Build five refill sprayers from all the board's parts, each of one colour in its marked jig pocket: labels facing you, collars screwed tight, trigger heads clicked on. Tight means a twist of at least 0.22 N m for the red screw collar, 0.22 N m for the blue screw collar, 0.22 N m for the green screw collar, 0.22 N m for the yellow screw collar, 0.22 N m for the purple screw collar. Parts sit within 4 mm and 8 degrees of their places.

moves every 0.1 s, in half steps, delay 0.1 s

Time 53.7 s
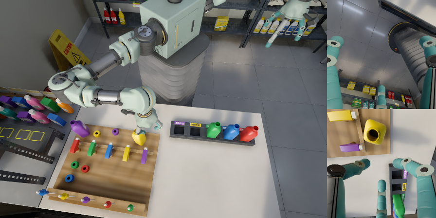C561 R476675322501600500567499574049t500468646i528516646m472517646e408618341 L621619407500600500431500428142t500582647i571459647m429459647e630577475

R440514497
R470506500
hold
hold
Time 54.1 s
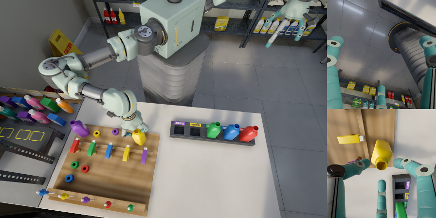C561 R463678321501600500567499574049t500468646i528516646m472517646e399615352 L621619407500600500431500428142t500582647i571459647m429459647e630577475

hold
hold
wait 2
R502496504
hold
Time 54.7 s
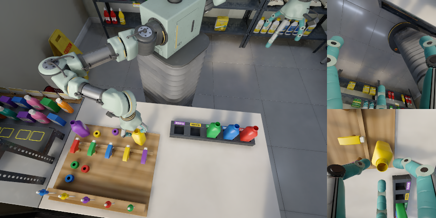C561 R463679321501600500567500574049t500468646i528516646m472517646e399615352 L621619407500600500431500428142t500582647i571459647m429459647e630577475

hold
hold
hold
R500508504t500508500i493496500m506496500
R502518504500500502500t500511500i490494500m509494500
